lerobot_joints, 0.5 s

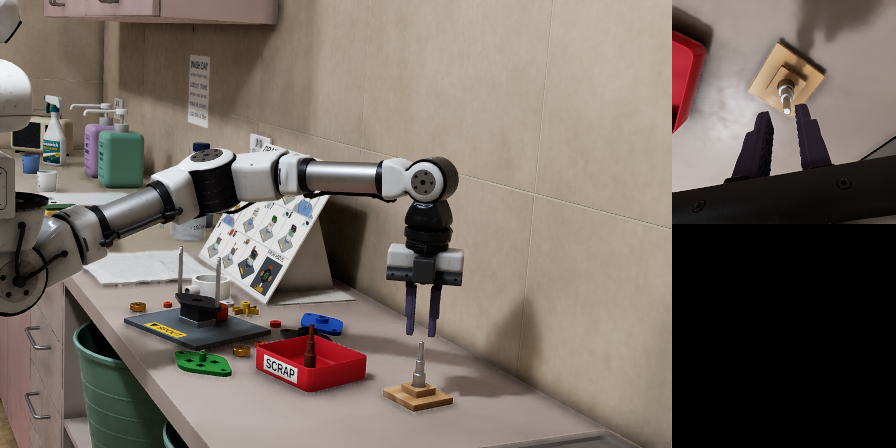R joints -14 109 92 70 71 94 -108, 803 -238 1027, 0 0 -100, 77 -64 0, 21. Torso joints 614. Base. Camera -60 -1390 1434, 51 84 -18, 86 -51 6
{"j1.pos": -13.5, "j2.pos": 109.2, "j3.pos": 92.3, "j4.pos": 70.3, "j5.pos": 71.2, "j6.pos": 94.1, "j7.pos": -107.7, "grip.pos": 20, "t1.pos": 614.1, "forward.pos": 0.0, "left.pos": 0.0, "turn_left.pos": 0.0}

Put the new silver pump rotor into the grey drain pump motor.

{"j1.pos": -13.8, "j2.pos": 108.0, "j3.pos": 93.1, "j4.pos": 71.4, "j5.pos": 72.1, "j6.pos": 92.3, "j7.pos": -108.1, "grip.pos": 20, "t1.pos": 614.1, "forward.pos": 0.0, "left.pos": 0.0, "turn_left.pos": 0.0}
